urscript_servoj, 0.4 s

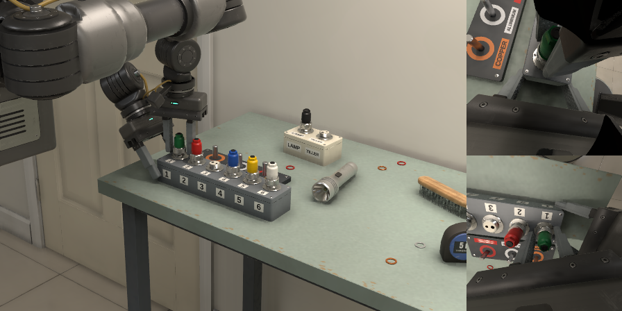R joints 92 -6 -111 72 -70 9 -41, 539 13 73, 0 0 -100, -49 87 0, 36. L joints 67 28 -90 93 -44 -5 62, 528 41 20, 8 -61 -79, -99 -14 0, 70. Torso joints 744. Base. Camera -449 -1148 723, 64 65 -40, 71 -70 1
servoj([1.6049, -0.1045, -1.9388, 1.2499, -1.2236, 0.1485, -0.7103]) # right
rq_move(172) # right
servoj([1.1736, 0.4963, -1.5751, 1.6188, -0.7690, -0.0825, 1.0870]) # left
rq_move(94) # left
set_torso([0.744])
set_base([0.000, 0.000, 0.0000])

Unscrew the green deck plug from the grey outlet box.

servoj([1.6026, -0.1014, -1.9207, 1.2540, -1.2399, 0.1367, 0.3155]) # right
servoj([1.1778, 0.4974, -1.5728, 1.6238, -0.7734, -0.0824, 1.0932]) # left
rq_move(117) # left
set_torso([0.741])
